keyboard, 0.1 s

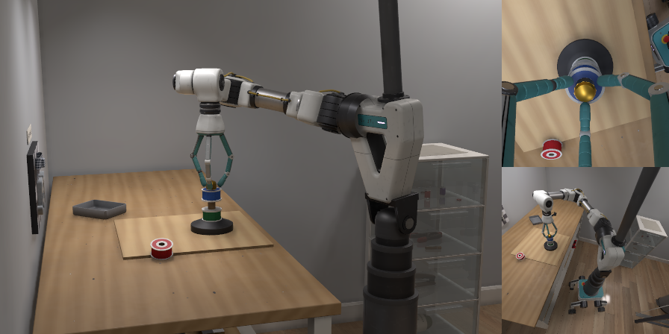R -116 394 1855, 0 100 0, 82 0 -57, 37, tips 0 -25 200, 22 12 200, -22 12 200. Base. Camera 538, 0 18 98, 100 1 0

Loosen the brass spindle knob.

> x1
